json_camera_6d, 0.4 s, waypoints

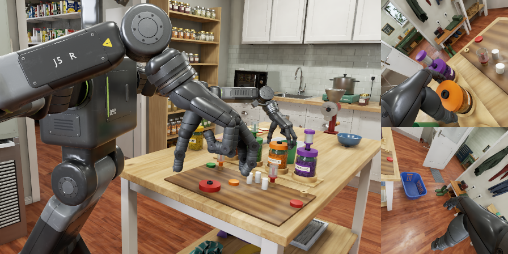R 33 61 497, -3 98 22, 100 3 1, 91, tips 15 -6 124, 24 100 125, 6 100 125, -10 41 66, -21 39 60. L 386 71 1349, -4 97 22, -70 -18 69, 89, tips 15 5 124, 24 -99 126, 6 -98 125, -10 -42 57, -22 -40 52. Base. Camera 480, 3 -98 -21
{"right": {"position": [0.033, 0.061, 0.497], "rotation": [-0.007, -0.217, 0.976, 0.999, 0.031, 0.014], "gripper": 0.091, "thumb": [0.015, -0.006, 0.124], "index": [0.024, 0.100, 0.125], "middle": [0.006, 0.100, 0.125], "ring": [-0.010, 0.041, 0.066], "little": [-0.021, 0.039, 0.060]}, "left": {"position": [0.386, 0.071, 1.349], "rotation": [-0.715, 0.129, -0.687, -0.698, -0.182, 0.692], "gripper": 0.089, "thumb": [0.015, 0.005, 0.124], "index": [0.024, -0.099, 0.126], "middle": [0.006, -0.098, 0.125], "ring": [-0.010, -0.042, 0.057], "little": [-0.022, -0.040, 0.052]}, "base": [0.000, 0.000, 0.000]}

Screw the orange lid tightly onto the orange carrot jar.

{"right": {"position": [0.032, 0.060, 0.497], "rotation": [-0.007, -0.217, 0.976, 0.999, 0.029, 0.014], "gripper": 0.091, "thumb": [0.015, -0.006, 0.125], "index": [0.024, 0.100, 0.125], "middle": [0.006, 0.100, 0.125], "ring": [-0.010, 0.041, 0.066], "little": [-0.021, 0.039, 0.060]}, "left": {"position": [0.384, 0.070, 1.349], "rotation": [-0.210, 0.209, -0.955, -0.977, -0.072, 0.199], "gripper": 0.087, "thumb": [0.015, 0.004, 0.124], "index": [0.024, -0.098, 0.126], "middle": [0.007, -0.098, 0.125], "ring": [-0.010, -0.040, 0.066], "little": [-0.021, -0.040, 0.059]}, "base": [0.000, 0.000, 0.001]}
